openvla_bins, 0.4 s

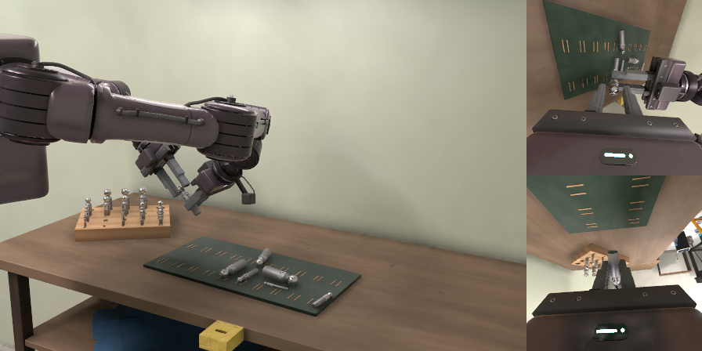R -165 66 1470, -61 58 54, -53 21 -82, 18. L -199 27 1482, 58 79 -18, 61 -57 -54, 31. Base. Camera 586, 2 -97 -25

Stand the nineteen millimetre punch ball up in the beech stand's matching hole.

128 128 128 128 128 128 0 140 144 125 127 128 127 71 128 128 128
